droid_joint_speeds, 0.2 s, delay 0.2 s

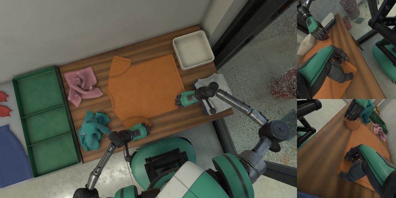R joints 52 69 -56 111 102 -64 -58, 418 -202 24, -1 -1 -100, 4 100 -1, 44, tips 15 17 124, 21 76 125, 4 77 125, -12 77 122, -27 79 109. L joints 21 48 -29 132 72 -78 -36, 331 90 29, -1 -1 -100, -3 100 0, 44, tips 15 -17 124, 21 -76 125, 4 -76 125, -12 -77 122, -27 -79 109. Torso joints 206. Base. Camera 330 50 1164, 16 -5 -99, -30 -95 0

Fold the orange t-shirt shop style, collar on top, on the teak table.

[-0.01, -0.03, -0.01, -0.04, -0.01, 0.00, -0.02, 0.54, 0.000, 0.000, 0.000, 0.000, 0.000, 0.000, 0.000, 0.000, 0.000, 0.000, 0.000, 0.000, 0.000, 0.000, 0.000, -0.01, -0.01, -0.02, -0.04, -0.01, 0.02, -0.03, 0.54, 0.000, 0.000, 0.000, 0.000, 0.000, 0.000, 0.000, 0.000, 0.000, 0.000, 0.000, 0.000, 0.000, 0.000, 0.000, 0.000, 0.000, 0.000, 0.00]
